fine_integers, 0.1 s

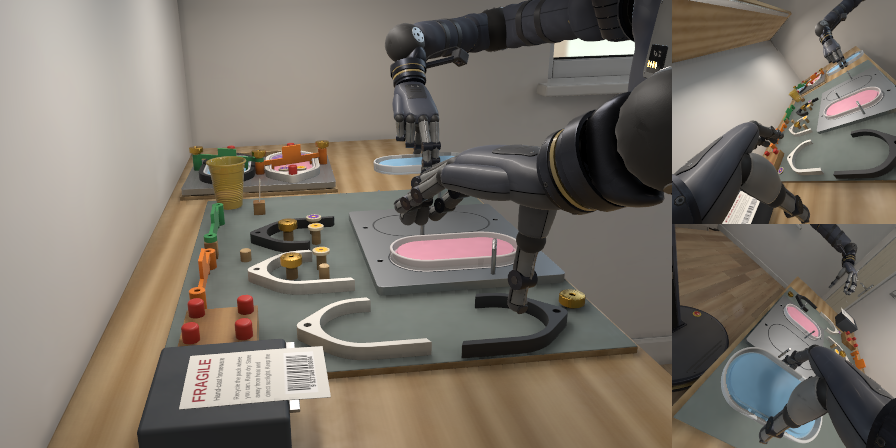R 424 -224 87, 1 0 -100, 0 100 0, 91, tips 15 -9 124, 23 98 127, 6 96 125, -10 41 57, -21 40 52. L 519 369 150, 19 -36 -91, -43 81 -41, 96, tips 15 12 123, 21 -106 124, 4 -106 125, -13 -107 122, -28 -104 102. Base. Camera 682 869 360, -8 -94 -33, -99 10 -3
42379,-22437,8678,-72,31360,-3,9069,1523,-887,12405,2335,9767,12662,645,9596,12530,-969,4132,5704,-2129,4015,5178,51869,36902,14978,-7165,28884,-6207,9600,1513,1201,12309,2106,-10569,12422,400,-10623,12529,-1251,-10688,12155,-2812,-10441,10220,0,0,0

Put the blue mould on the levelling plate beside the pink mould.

42850,-19408,9967,-75,31389,7,7575,1523,578,12724,2326,9339,12755,630,8645,12517,-1069,4232,5604,-2129,4115,5078,51908,36911,14948,-7183,28894,-6220,9600,1513,1200,12309,2106,-10568,12422,400,-10623,12529,-1251,-10688,12155,-2812,-10441,10220,-19,0,4
